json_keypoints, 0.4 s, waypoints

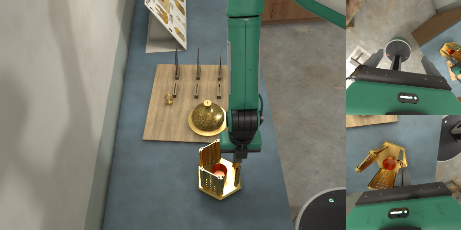R 391 -448 138, 0 0 -100, -74 67 0, 2. L 500 -27 400, 0 0 -100, 0 -100 0, 110. Base. Camera 788 -156 1026, -33 -50 -80, -75 65 -10
{"right": {"points": [391.3, -447.7, 258.0, 399.4, -455.0, 138.0, 383.3, -440.4, 138.1]}, "left": {"points": [499.9, -27.2, 520.4, 500.0, -92.0, 400.3, 499.9, 38.0, 400.5]}, "base": [0.0, 0.0, 0.000]}

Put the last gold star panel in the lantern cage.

{"right": {"points": [391.4, -448.4, 250.9, 406.1, -461.5, 130.8, 376.7, -434.8, 130.9]}, "left": {"points": [500.1, -27.0, 520.3, 500.3, -91.9, 400.2, 500.2, 38.1, 400.3]}, "base": [0.1, 0.0, 0.000]}
